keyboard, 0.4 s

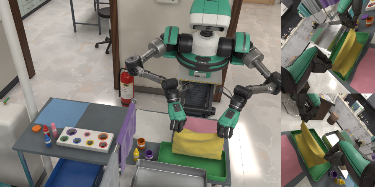R 194 936 999, 1 100 -1, 32 -1 -95, 0, tips 13 49 123, 22 47 125, 6 54 127, -13 47 122, -28 49 110. L 385 933 957, 0 100 -1, 66 1 75, 0, tips 15 -41 125, 21 -53 126, 4 -50 125, -13 -47 121, -28 -49 110. Base. Camera 1115, 0 59 81, 100 -1 0

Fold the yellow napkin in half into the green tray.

R> a6 r35 w6 L> a6 r31 w7
